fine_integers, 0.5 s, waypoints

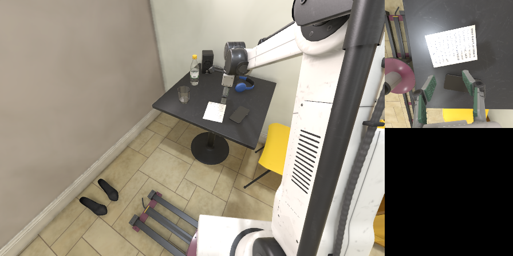R 719 82 875, 0 -1 -100, 97 -24 0, 60. Base. Head 5 50. Camera 57 207 1385, 64 6 -77, 9 -100 0
71931,8221,87498,24700,19382,-116,5966,0,0,0,870,8722

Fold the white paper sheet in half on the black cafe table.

74679,11171,85520,24511,19694,52,5966,13,1,0,868,8722
